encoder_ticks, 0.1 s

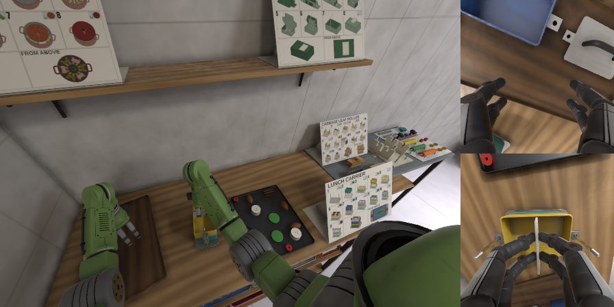R joints -17 12 40 58 125 142 -30, 551 -51 997, -1 0 -100, -99 14 1, 0, tips 18 -7 147, 18 7 147, -18 8 147, -18 -6 146. L joints 9 18 37 44 138 123 -21, 594 281 951, 0 0 -100, 86 52 0, 105, tips 18 61 147, 18 -60 147, -18 -61 147, -18 61 147. Torso joints 833. Base. Camera 116 -28 1689, 72 -25 -65, -32 -95 0
1851,2190,2502,2703,3466,3665,1709,0,18,-7,147,18,7,147,-18,8,147,-18,-6,146,2153,2251,2475,2546,3613,3444,1813,105,18,61,147,18,-60,147,-18,-61,147,-18,61,147,833,0,0,2048

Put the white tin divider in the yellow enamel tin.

1846,2192,2501,2701,3464,3665,1712,0,18,6,141,18,-12,138,-18,-9,138,-18,7,140,2158,2252,2473,2544,3615,3441,1811,105,18,61,147,18,-60,147,-18,-60,146,-18,61,146,833,0,0,2048
